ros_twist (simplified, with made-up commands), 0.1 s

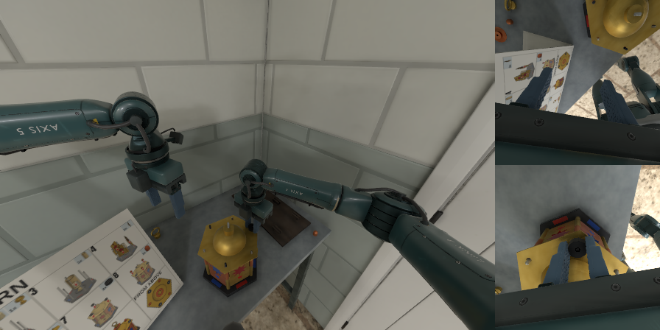R 485 -47 155, 0 1 -100, -70 -72 -1, 23. L 414 158 333, 0 1 -100, -52 -85 -1, 68. Base. Camera 119 -6 619, 85 -6 -53, -7 -100 0

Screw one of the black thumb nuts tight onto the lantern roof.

right_twist: {linear: {x: 0.000, y: 0.000, z: 0.000}, angular: {x: 0.00, y: 0.01, z: -2.28}}
right_gripper: {position: 0.015}
left_twist: {linear: {x: 0.000, y: 0.000, z: 0.000}, angular: {x: 0.00, y: 0.00, z: 0.00}}
left_gripper: {position: 0.068}
cmd_vel: {linear: {x: 0.000, y: 0.000}, angular: {z: 0.00}}
